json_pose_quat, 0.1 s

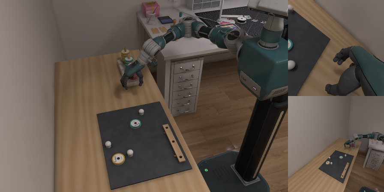R 533 -333 121, 1 0 -100, 100 -6 1, 60, tips 15 9 125, 24 84 125, 7 84 125, -10 41 65, -22 40 58. Base. Camera 825 700 948, -25 -72 -64, -94 34 -3
{"arm": {"position": [0.533, -0.333, 0.121], "rotation": [0.005, 0.729, 0.684, 0.003], "gripper": 0.060, "thumb": [0.015, 0.009, 0.125], "index": [0.024, 0.084, 0.125], "middle": [0.007, 0.084, 0.125], "ring": [-0.010, 0.041, 0.065], "little": [-0.022, 0.040, 0.058]}, "base": [0.000, 0.000, 0.000]}

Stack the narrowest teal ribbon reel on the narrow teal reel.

{"arm": {"position": [0.549, -0.277, 0.104], "rotation": [0.004, 0.729, 0.685, 0.003], "middle": [0.007, 0.085, 0.125], "ring": [-0.010, 0.040, 0.065], "little": [-0.021, 0.039, 0.059]}}
